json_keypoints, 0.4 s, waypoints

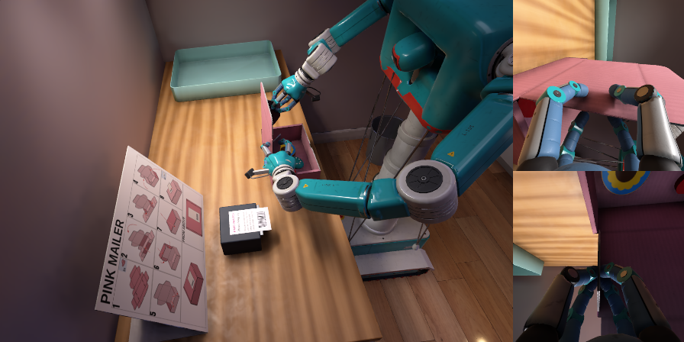R 497 -76 179, 64 -5 -76, 58 68 45, 1, tips 0 -7 123, 8 0 123, 0 8 123, -7 0 122. L 525 113 164, 4 -97 -25, 72 -14 68, 40, tips 0 27 123, 26 0 124, 0 -27 123, -26 0 123. Base. Camera 605 751 795, -2 -66 -75, -99 9 -6
{"right": {"points": [419.8, -70.2, 270.4, 490.8, -83.2, 173.9, 503.1, -68.8, 183.3], "thumb": [0.0, -6.7, 122.8], "index": [7.8, 0.0, 123.1], "middle": [0.0, 7.8, 122.8], "ring": [-7.0, 0.0, 122.5]}, "left": {"points": [519.8, 229.5, 194.0, 546.6, 109.1, 184.9, 503.2, 117.6, 143.9], "thumb": [0.0, 26.6, 122.9], "index": [26.2, 0.0, 123.7], "middle": [0.0, -27.2, 123.3], "ring": [-26.2, 0.0, 123.0]}, "base": [0.0, 0.0, 0.000]}

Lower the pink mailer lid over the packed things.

{"right": {"points": [419.9, -70.3, 270.6, 491.3, -82.6, 174.5, 502.8, -68.9, 183.3], "thumb": [1.0, 8.4, 112.9], "index": [-18.2, -3.0, 103.1], "middle": [2.0, -15.2, 107.8], "ring": [24.1, -1.0, 92.5]}, "left": {"points": [525.5, 227.0, 198.1, 550.1, 107.0, 186.7, 511.3, 114.6, 150.2], "thumb": [0.0, 26.8, 123.5], "index": [25.3, 0.0, 122.7], "middle": [0.0, -19.4, 123.3], "ring": [-26.1, 0.0, 123.0]}, "base": [0.1, 0.0, 0.000]}
